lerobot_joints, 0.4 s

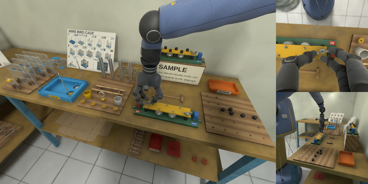R joints 118 7 -106 115 -67 20 103, 573 144 83, 0 0 -100, -8 100 0, 21, tips 0 -27 176, 15 29 179, -15 5 176. Torso joints 582. Camera 135 28 545, 69 27 -67, 36 -93 0
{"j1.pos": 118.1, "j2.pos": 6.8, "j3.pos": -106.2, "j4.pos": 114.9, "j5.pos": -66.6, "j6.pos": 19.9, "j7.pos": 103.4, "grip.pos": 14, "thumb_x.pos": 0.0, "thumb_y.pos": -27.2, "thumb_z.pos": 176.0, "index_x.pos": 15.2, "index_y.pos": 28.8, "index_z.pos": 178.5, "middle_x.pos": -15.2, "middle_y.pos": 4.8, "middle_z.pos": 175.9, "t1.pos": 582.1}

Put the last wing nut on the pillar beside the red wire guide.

{"j1.pos": 117.4, "j2.pos": 6.7, "j3.pos": -106.6, "j4.pos": 115.0, "j5.pos": -66.4, "j6.pos": 19.0, "j7.pos": 103.5, "grip.pos": 4, "thumb_x.pos": 0.0, "thumb_y.pos": -21.5, "thumb_z.pos": 174.5, "index_x.pos": 15.2, "index_y.pos": 20.4, "index_z.pos": 176.4, "middle_x.pos": -15.2, "middle_y.pos": 4.4, "middle_z.pos": 175.7, "t1.pos": 582.1}
